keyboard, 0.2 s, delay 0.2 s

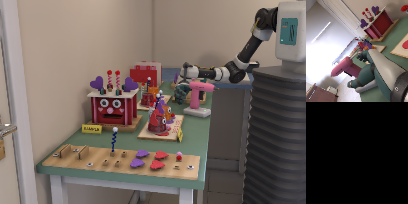R 174 345 1386, 54 7 -84, -84 -3 -55, 86, tips 15 -4 124, 21 97 125, 4 96 125, -13 98 122, -28 98 105. Base. Camera 434, 0 27 96, 100 0 0

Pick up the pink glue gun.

> d13 f1 s19 x10 thumb 0 1 0 index 0 -2 0 middle 0 -4 0
